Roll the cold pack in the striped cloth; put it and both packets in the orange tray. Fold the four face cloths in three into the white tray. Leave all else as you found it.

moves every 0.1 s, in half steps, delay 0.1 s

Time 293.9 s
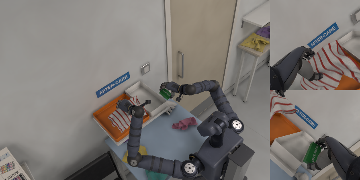C545 R516827553464588529431453555074t515503625i521591626m504592625r487592622l473589609e603838570 L445813514475591532558541429069t516496624i521412625m504412626r488415622l472416609e457845439

L467496546498500498500
L467496544498500498500
L467498544498500500500
L467498546498500500500
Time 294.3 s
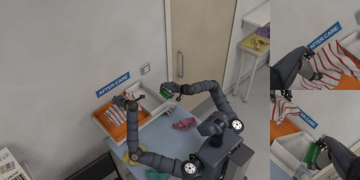C545 R516827553464588529431453555074t515503625i520591626m504592625r487592622l473589609e603838570 L438812524476593530558538428069t516495624i521412625m504412626r488415622l472416609e459843446

L465498546
L463500548500500500500
L461502548
L463502550500500500500
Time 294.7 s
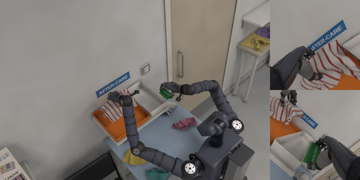C545 R516827553464588529431453555074t515503625i520591626m504592625r487592622l473589609e603838570 L429813534477593528558536427069t516495624i521412625m504412626r488415622l472416609e463840453

L465504548r500504499
Rt499527498 L467506544498498500500
L470508538
L474512534498500500500r500504500
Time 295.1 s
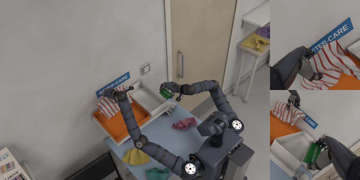C545 R516827553464588529431453555074t515503625i520591626m504593625r487592622l473589609e603838570 L421815544478594527559534427069t516496624i521412625m504412626r488416621l472416609e469835461

L478526529498500498500
L482540525496500496500
L487550515494500496500r500504500
L496552504492500496500
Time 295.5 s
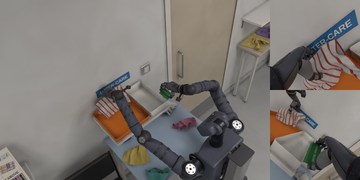C545 R516827553464588529431453555074t514503625i520591626m504593625r487592622l473589609e603838570 L417822550481595524560531426067t515494624i521410625m504413625r488419621l472416609e474832467

L509552489490500493500t502468495i499520499m500507499r500502500l500501500
L517544477489500491500t503468494i499523499m500505499r500504500l500503500
L524538467489500489500i499525499l500503500e472530474
L528534464489500489500t500512502i500500501m500500501r499500500l500503500e472526470
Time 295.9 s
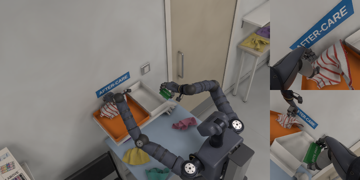C545 R516827553464588529431453555074t514503625i520591626m504593625r487592622l473589609e603838570 L419833547486597517561522424026t516466621i521427624m504423624r488423621l472418609e469840466

L530534462487500491500r500498500
L524528469491500491500m500499501
Li500498500
L504502498498500498500
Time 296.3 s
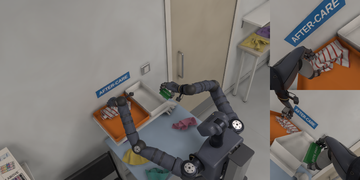C545 R516827553464588529431453555074t514503625i520591626m504593625r487592622l473589609e603838570 L424839540492599511563514423046t515483624i521423626m504422625r488422621l472420609e464846459

L502498500
hold
hold
L502502498t500498500i500501500r500502500l500502500
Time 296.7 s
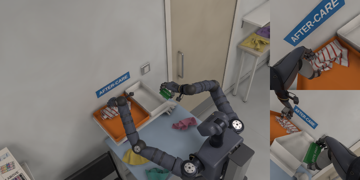C545 R516827553464588529431453555074t514503625i520591626m504593625r487592622l473589609e603838570 L425839540492599510563513423047t515484625i521422626m504422625r488421621l472420609e464846459

L506504498498500498500t501494499i500504499m500501500r500506500l500506500
L508508497496500498500t500496500i500504500m500503500r500503500l500504500
L508512497496500498500t500496500i500505500m500505500r500505500l500506500
L508518497496500496500t500497500i500505500r500505500
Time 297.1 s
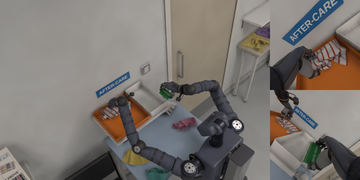C545 R516827553464588529431453555074t514503625i520591626m504593625r487592622l473589609e603838570 L426840540493599508563511423040t515480624i521426625m504424625r488426621l472425609e464847459

L506520496496500496500t500496500i500505500m500504500
L506522498496500498500t500496500m500504500
L506522500t499500500i500501500m500500501r500504500l500503500
L504526500498500498500t500496499i500503499m500501500r500505500l500505500
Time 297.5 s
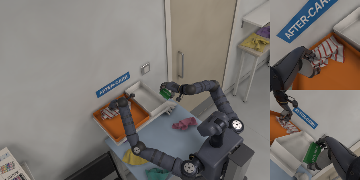C545 R516827553464588529431453555074t514503625i520591626m504593625r487592622l473589609e603838570 L428845539495600506563507423030t515476624i521431625m504429625r488431621l472429609e463849459

L502530500498500498500t500499500i501500500m500502500r500499500l501500500
L502532500t500497500i500502500m500502500r500502500l500503500
L502530500t500494499i500504499m500502499r500503500
L500522500498500498500t500501500i500499500m500501500r500498500l500498500
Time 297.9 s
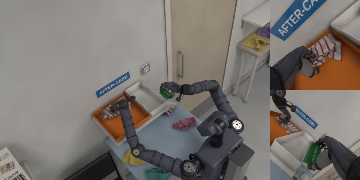C545 R516827553464588529431453555074t514503625i520591626m504593625r487592622l473589609e603838570 L428852539496600505563506423026t515473624i521433625m504431625r488434621l472432609e462854458

Rt501527498i500483500m500493500 L500514500
Lt500504501
L500504500500500500500
hold
